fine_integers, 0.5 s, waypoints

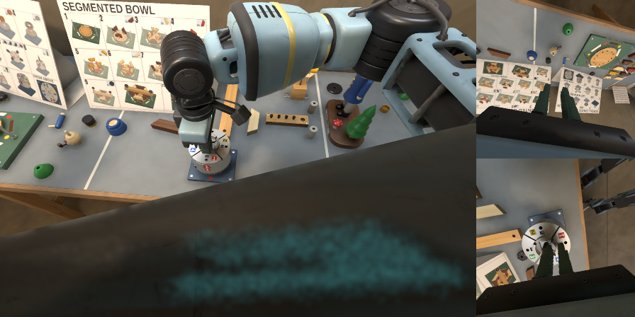R 387 -16 138, 0 -1 -100, -94 35 -1, 11. L 467 380 315, 58 -1 -82, 30 94 19, 21. Base. Head -15 60. Camera 110 -17 541, 48 -13 -87, -26 -97 0
38747,-1613,13788,17943,-25750,168,1097,46707,38039,31509,4590,24909,1273,2137,0,0,0,-2604,10459

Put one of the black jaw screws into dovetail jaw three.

43898,-9689,15870,17994,-25706,95,2249,46701,38031,31498,4590,24907,1275,2137,-12,-1,4,-2602,10458
